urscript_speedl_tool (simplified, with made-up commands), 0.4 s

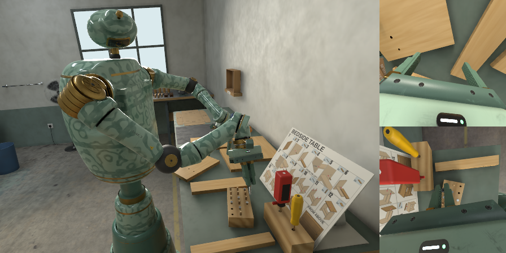R 186 442 649, 10 90 -42, -97 -1 -26, 8. L 126 538 1078, -11 99 -6, 97 12 21, 102. Base. Camera 1443, -2 32 95, 100 7 0

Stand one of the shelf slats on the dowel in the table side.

right: speedl(in_tool([0.004, -0.007, -0.003, 0.00, 0.00, 0.00]), a=5)
right: rq_move(255)
left: speedl(in_tool([-0.043, 0.182, -0.029, -0.21, -0.52, 0.27]), a=5)
left: rq_move(18)
set_base([0.000, 0.000, 0.000])
